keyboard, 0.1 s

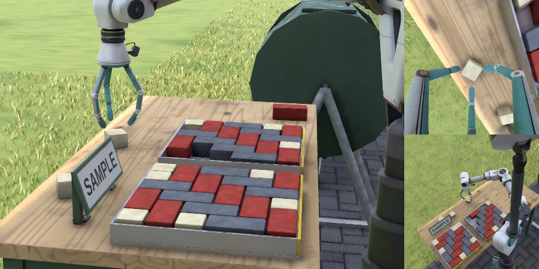R -216 448 1673, 0 100 0, 40 0 -92, 65, tips 0 -39 199, 34 19 199, -34 20 200. Base. Camera 518, 0 28 96, 100 -2 0

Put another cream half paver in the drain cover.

> d1 f5 e1
